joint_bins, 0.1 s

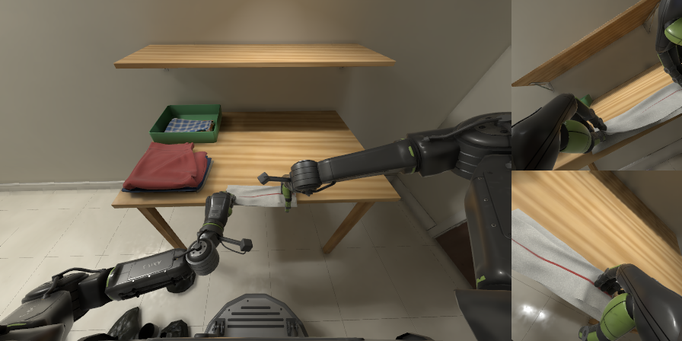R joints 101 32 -122 115 -124 62 -83, 453 -108 22, -15 0 -99, 99 -2 -15, 68, tips 15 5 125, 21 88 126, 4 88 125, -13 88 121, -28 91 109. L joints 24 39 -71 126 -42 -71 89, 445 86 26, 67 -14 -73, -74 -3 -67, 0, tips 16 -43 125, 24 -53 126, 3 -45 125, -13 -47 122, -28 -49 110. Torso joints 324. Base. Head 0 46. Camera 102 0 534, 70 0 -72, 0 -100 0

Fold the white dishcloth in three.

128 128 128 128 128 128 128 183 128 128 128 128 128 128 128 128 128 128 128 128 128 128 128 131 128 131 129 142 127 123 0 128 128 128 128 128 128 128 128 128 128 128 128 128 128 128 128 128 128 128 128 128
